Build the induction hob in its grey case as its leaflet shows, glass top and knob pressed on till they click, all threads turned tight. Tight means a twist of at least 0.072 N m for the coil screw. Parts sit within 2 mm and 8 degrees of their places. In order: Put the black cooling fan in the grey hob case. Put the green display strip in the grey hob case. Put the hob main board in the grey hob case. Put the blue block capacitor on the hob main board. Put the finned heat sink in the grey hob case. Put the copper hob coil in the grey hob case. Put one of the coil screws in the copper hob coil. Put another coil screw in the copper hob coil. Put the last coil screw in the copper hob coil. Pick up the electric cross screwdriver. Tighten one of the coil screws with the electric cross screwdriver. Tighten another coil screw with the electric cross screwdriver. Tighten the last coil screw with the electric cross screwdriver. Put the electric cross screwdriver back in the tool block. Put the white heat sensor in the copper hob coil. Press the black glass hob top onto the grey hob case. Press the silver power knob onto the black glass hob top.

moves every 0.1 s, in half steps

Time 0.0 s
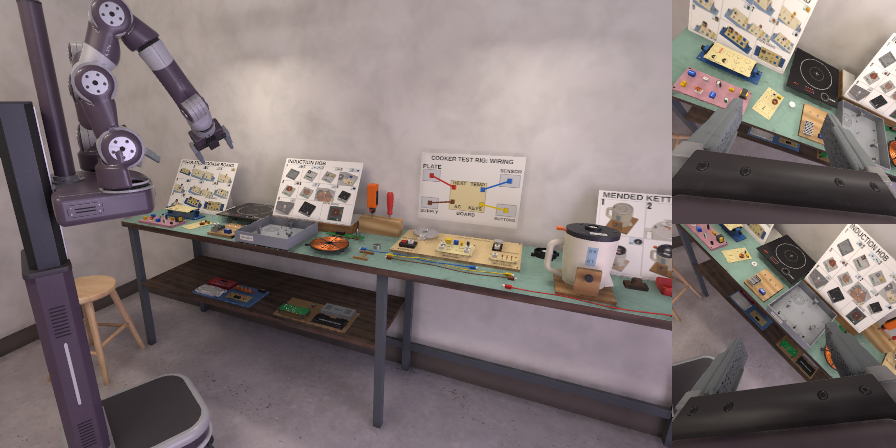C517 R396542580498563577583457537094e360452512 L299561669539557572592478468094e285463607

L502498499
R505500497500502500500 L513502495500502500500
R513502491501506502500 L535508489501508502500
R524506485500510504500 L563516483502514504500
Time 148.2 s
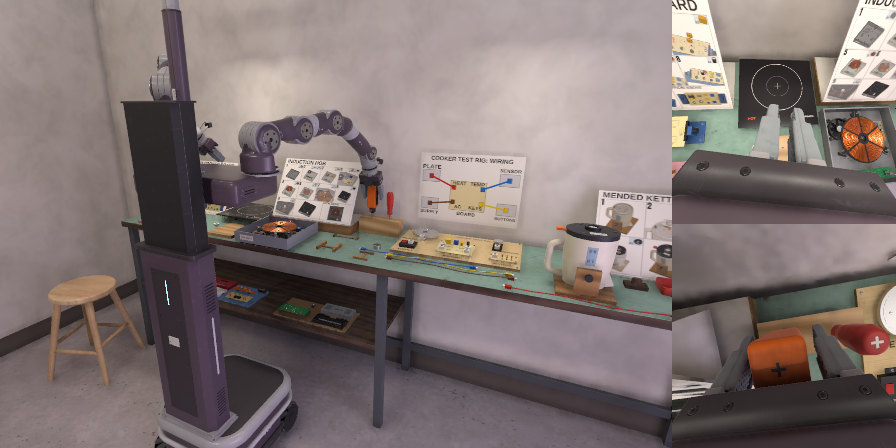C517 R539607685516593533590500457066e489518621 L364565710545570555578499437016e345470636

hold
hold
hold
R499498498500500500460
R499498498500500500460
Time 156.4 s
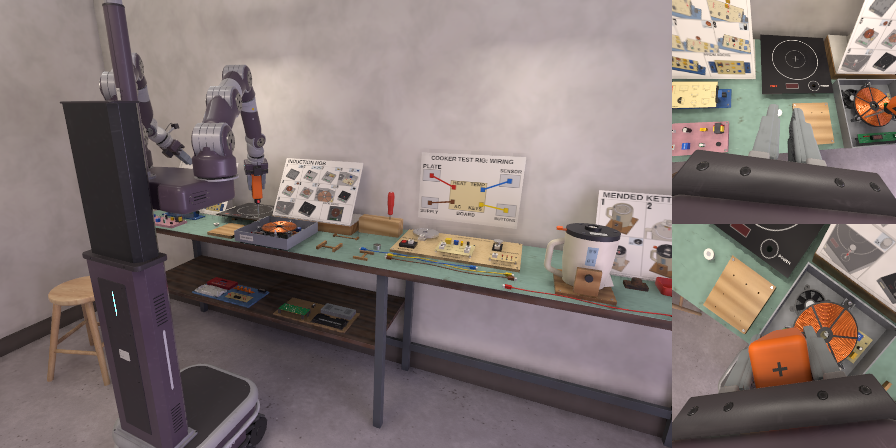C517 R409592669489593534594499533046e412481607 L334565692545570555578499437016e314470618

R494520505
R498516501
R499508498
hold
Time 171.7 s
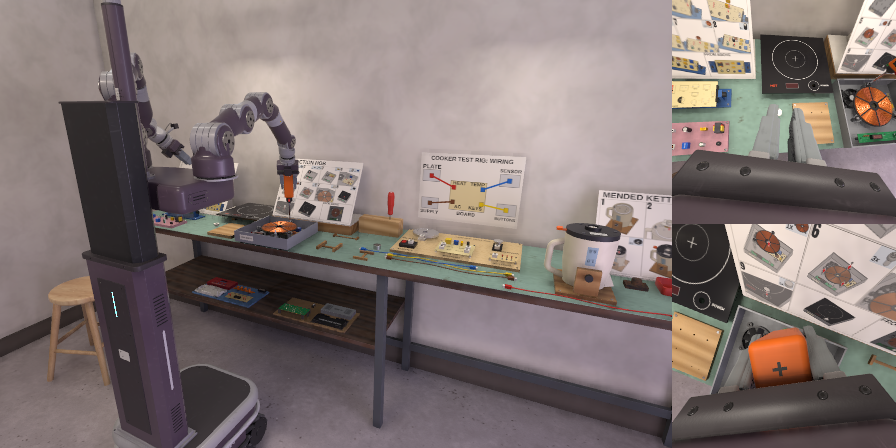C517 R442595693496593536600501509046e428504617 L333565692545570555578499437016e314470618

R504520495
hold
hold
R499518494
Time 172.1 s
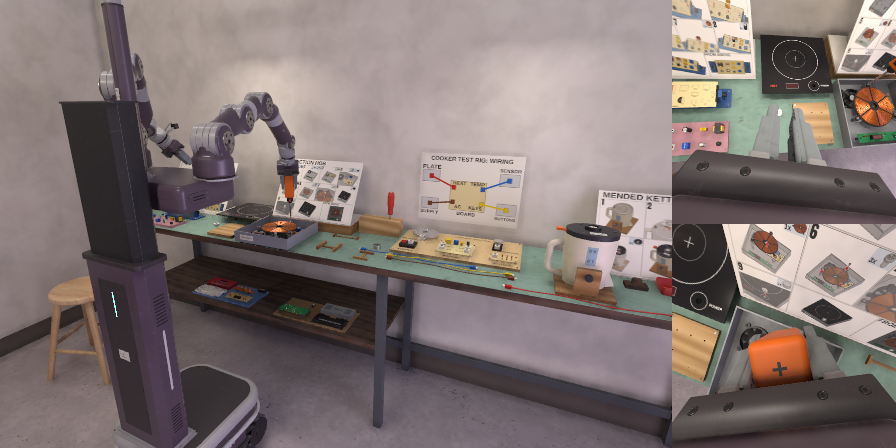C517 R442596692497593536600499509046e427504617 L333565692545570555578499437016e314470618

hold
hold
R501518493
R499520494
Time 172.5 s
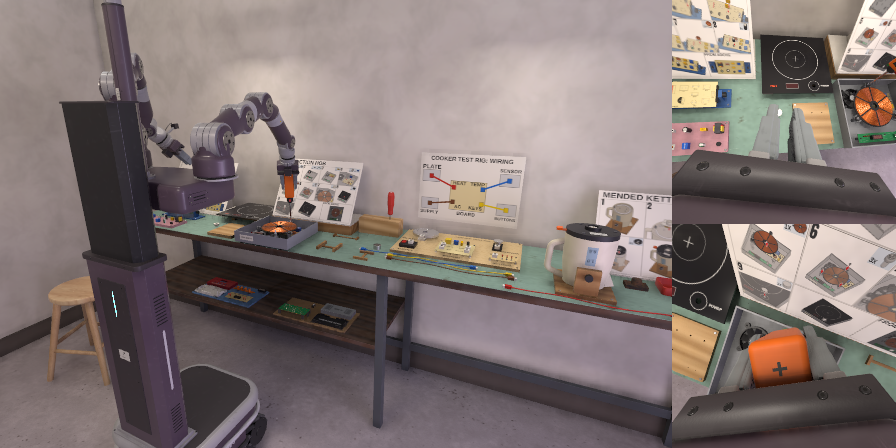C517 R442596693498594535600499509046e427504617 L334565692545570555578499437016e315470618

hold
R504518495
hold
R499518494
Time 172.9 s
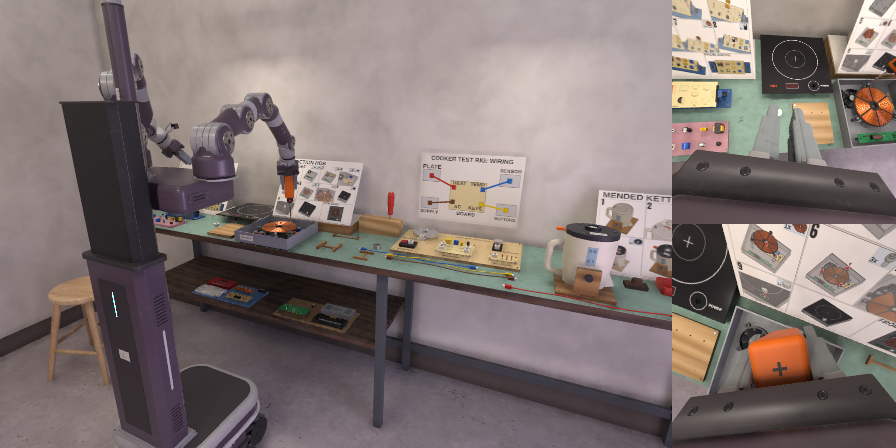C517 R442596693497594535600499509046e427504617 L334565692545570555578499437016e315470618

hold
hold
R503520492
hold
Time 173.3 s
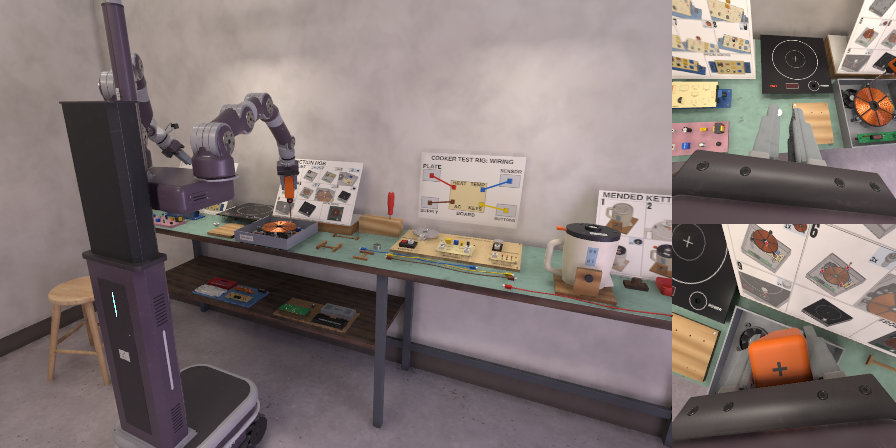C517 R442596693497594535600499509046e427504617 L334565692545570555578499437016e315470618

R501518497
hold
hold
R499520494
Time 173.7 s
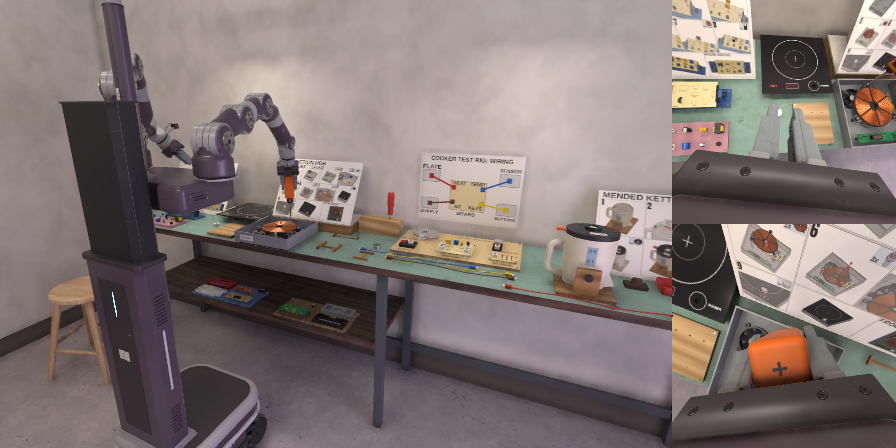C517 R442596693498594535600499509046e427504617 L334565692545570555578499437016e315470618

hold
hold
R499518498
hold
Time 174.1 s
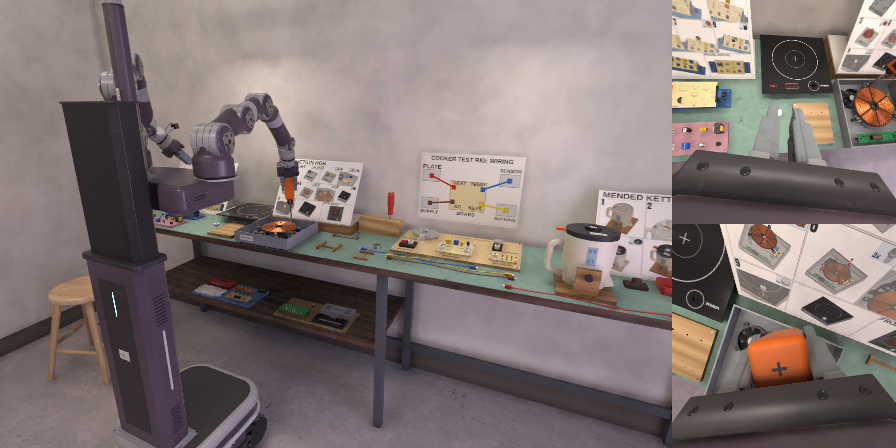C517 R443598692499593536600498509046e427505617 L334565692545570555578499437016e315470618

R501498497500500500500
hold
hold
hold
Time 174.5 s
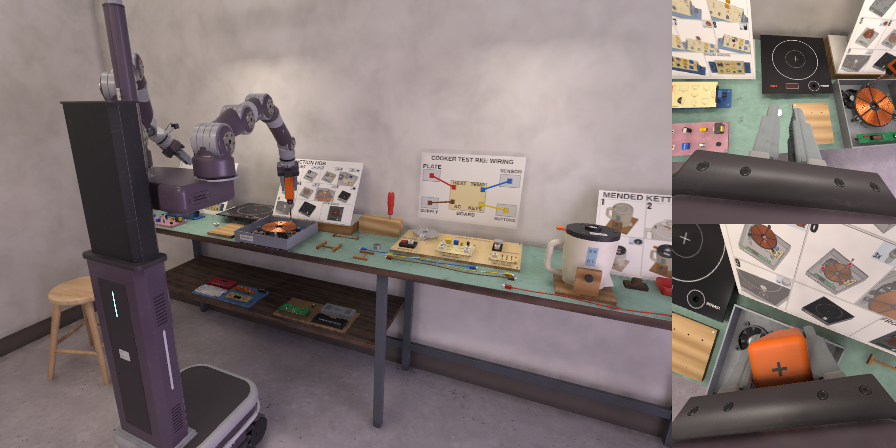C517 R443598692498594535600499509046e427505617 L334565692545570555578499437016e315470618

hold
R502490499
R502484499
R500482500504500498500
